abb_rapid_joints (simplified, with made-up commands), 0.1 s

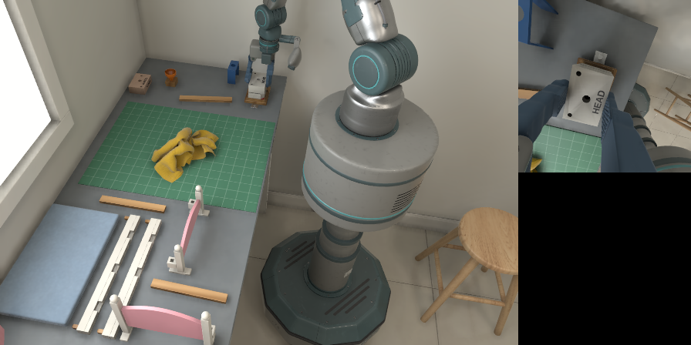R joints 1 40 123 -1 17 -133, 471 -10 66, 0 0 -100, -74 -67 0, 55. Torso joints 252. Base. Camera -478 821 958, 51 -45 -73, -62 -79 5
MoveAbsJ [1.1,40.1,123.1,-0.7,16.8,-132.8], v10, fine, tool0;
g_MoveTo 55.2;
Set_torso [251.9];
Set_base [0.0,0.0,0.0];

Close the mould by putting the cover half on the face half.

MoveAbsJ [1.2,40.6,123.1,-0.6,16.1,-132.9], v40, fine, tool0;
g_MoveTo 45.5;
Set_base [0.2,-0.1,0.0];
